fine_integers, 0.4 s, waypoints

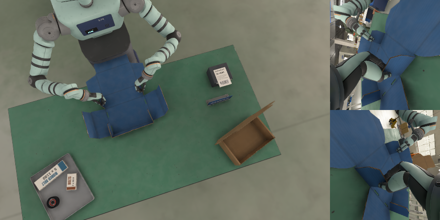R 476 -144 65, 34 -1 -94, 5 100 0, 0, tips 13 33 104, 17 42 105, 4 43 105. L 484 110 65, 34 0 -94, -2 100 0, 0, tips 13 -34 104, 17 -44 105, 4 -45 105. Base. Camera 932 77 1259, -23 9 -97, 37 93 0
47621,-14379,6515,736,27932,-72,0,1252,3254,10396,1677,4242,10522,382,4327,10469,48366,11010,6532,-238,27932,-7,0,1293,-3441,10375,1658,-4449,10459,394,-4521,10486,0,0,0

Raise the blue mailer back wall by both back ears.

47968,-14281,6586,738,27932,-81,30,1516,5234,9458,1615,2838,9923,420,3655,10103,48600,11103,6585,-246,27932,-1,0,1501,-5330,9574,1650,-3223,9887,410,-3875,10189,2,5,3
